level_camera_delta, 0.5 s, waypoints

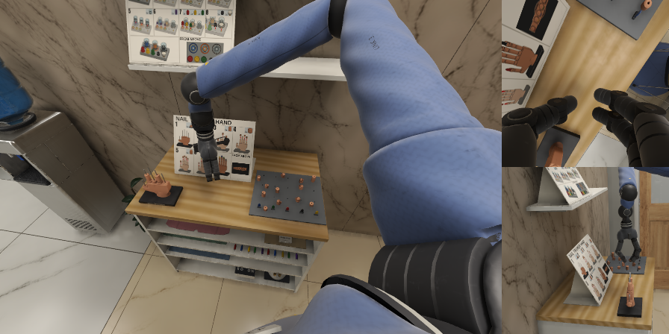R -163 584 575, 0 100 -5, 28 -5 -96, 22, tips 0 -23 176, 15 22 178, -15 22 178. Head -26 43. Camera 746, 0 69 72, 100 0 0

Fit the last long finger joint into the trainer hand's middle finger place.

R703535513502459498501t500501500i500500500m500500500 E501500
